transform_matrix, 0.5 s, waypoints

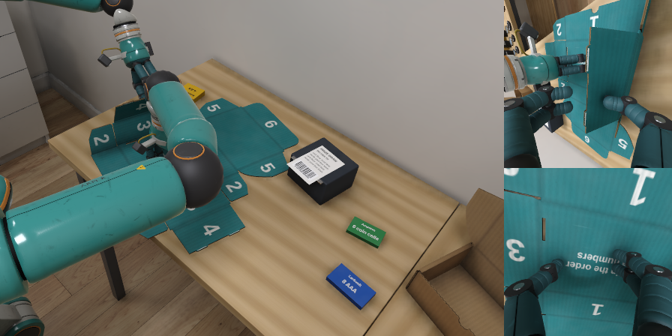R 509 18 19, 1 1 -100, -15 99 1, 72, tips 0 -45 146, 12 44 146, -12 44 146. L 539 141 128, -5 -61 -79, 8 79 -61, 39, tips 0 29 129, 12 -28 130, -12 -28 130. Base. Camera 168 -622 768, 48 51 -71, 78 -62 8
right matrix: -0.988 -0.153 0.007 0.509 -0.153 0.988 0.010 0.018 -0.009 0.009 -1.000 0.019; gripper: 0.072; thumb: 0.000 -0.045 0.146; index: 0.012 0.044 0.146; middle: -0.012 0.044 0.146
left matrix: -0.995 0.080 -0.052 0.539 0.095 0.787 -0.610 0.141 -0.008 -0.612 -0.791 0.128; gripper: 0.039; thumb: 0.000 0.029 0.129; index: 0.012 -0.028 0.130; middle: -0.012 -0.028 0.130
base: 0.000 0.000 0.000

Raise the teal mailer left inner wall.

right matrix: -0.988 -0.152 0.006 0.509 -0.152 0.988 0.010 0.018 -0.007 0.009 -1.000 0.008; gripper: 0.071; thumb: 0.000 -0.041 0.146; index: 0.012 0.048 0.147
left matrix: -0.992 0.114 -0.059 0.539 0.128 0.835 -0.535 0.131 -0.011 -0.538 -0.843 0.164; gripper: 0.038; thumb: 0.000 0.028 0.129
base: 0.000 0.000 -0.001
